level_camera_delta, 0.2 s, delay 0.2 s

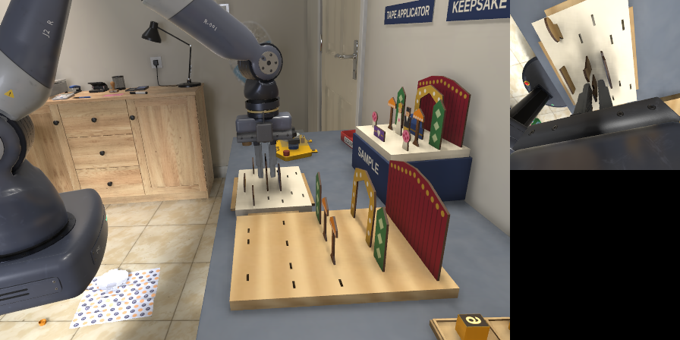R 7 278 680, 0 100 -2, 100 0 0, 14. Base. Camera 336, -2 37 93, 100 7 0

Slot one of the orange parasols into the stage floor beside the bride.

R500458499
